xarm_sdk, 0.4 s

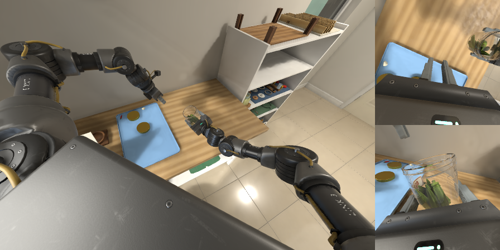R 573 219 142, 52 83 -22, 83 -42 37, 82. L 547 403 220, 36 -21 -91, -43 -90 4, 22. Base. Head 26 53. Camera 117 33 721, 54 26 -80, 43 -90 0
right.set_servo_cartesian([572.7, 219.3, 142.1, 120.8, -64.7, 119.7])
right.set_gripper_position(630)
left.set_servo_cartesian([546.8, 403.2, 220.2, 177.4, -24.9, -24.3])
left.set_gripper_position(171)
base.move(0.0, 0.0, 0.0)
head.move(25.7, 53.5)

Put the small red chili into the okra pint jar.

right.set_servo_cartesian([572.4, 218.8, 143.0, 120.6, -64.7, 119.8])
right.set_gripper_position(542)
left.set_servo_cartesian([532.8, 525.8, 196.7, 178.3, -26.2, -7.2])
